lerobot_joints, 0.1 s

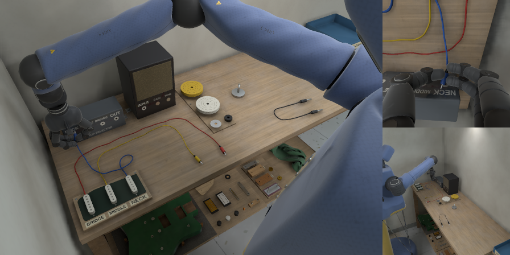R joints 104 -13 -116 64 -72 16 93, 845 267 49, 13 -7 -99, 26 96 -4, 1, tips 0 -14 159, 15 10 162, -15 10 160. Torso joints 652. Base. Camera 48 430 821, 52 -48 -71, -68 -74 0
{"j1.pos": 103.9, "j2.pos": -13.1, "j3.pos": -115.6, "j4.pos": 64.4, "j5.pos": -72.1, "j6.pos": 16.0, "j7.pos": 93.1, "grip.pos": 1, "thumb_x.pos": 0.0, "thumb_y.pos": -14.0, "thumb_z.pos": 159.0, "index_x.pos": 15.2, "index_y.pos": 9.7, "index_z.pos": 162.4, "middle_x.pos": -15.2, "middle_y.pos": 10.3, "middle_z.pos": 160.2, "t1.pos": 651.8, "forward.pos": 0.0, "left.pos": 0.0, "turn_left.pos": 0.0}

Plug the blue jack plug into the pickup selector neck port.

{"j1.pos": 104.1, "j2.pos": -12.2, "j3.pos": -114.1, "j4.pos": 68.1, "j5.pos": -72.5, "j6.pos": 14.7, "j7.pos": 95.4, "grip.pos": 0, "thumb_x.pos": 0.0, "thumb_y.pos": -8.1, "thumb_z.pos": 156.2, "index_x.pos": 15.2, "index_y.pos": 3.8, "index_z.pos": 158.3, "middle_x.pos": -15.2, "middle_y.pos": 5.9, "middle_z.pos": 158.3, "t1.pos": 651.8, "forward.pos": 0.1, "left.pos": 0.0, "turn_left.pos": 0.0}
